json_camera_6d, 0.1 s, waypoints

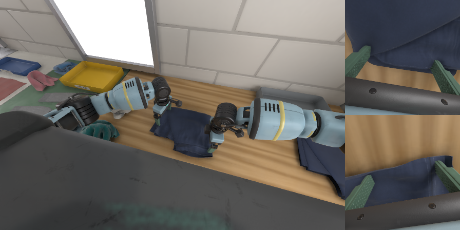R 187 121 578, 0 57 82, -17 81 -57, 110. L -49 3 661, 0 57 82, -49 72 -50, 110. Base. Head 15 55. Camera 1368, 0 -57 -82
{"right": {"position": [0.187, 0.121, 0.578], "rotation": [0.986, 0.136, -0.093, -0.165, 0.807, -0.567], "gripper": 0.110}, "left": {"position": [-0.049, 0.003, 0.661], "rotation": [0.874, 0.398, -0.278, -0.485, 0.719, -0.498], "gripper": 0.110}, "base": [0.000, 0.000, 0.000], "head": [0.261, 0.961]}

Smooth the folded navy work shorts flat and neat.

{"right": {"position": [0.182, 0.126, 0.576], "rotation": [0.983, 0.151, -0.103, -0.183, 0.805, -0.565], "gripper": 0.110}, "left": {"position": [-0.049, 0.003, 0.661], "rotation": [0.878, 0.396, -0.269, -0.478, 0.720, -0.502], "gripper": 0.110}, "base": [0.000, 0.000, 0.000], "head": [0.259, 0.961]}
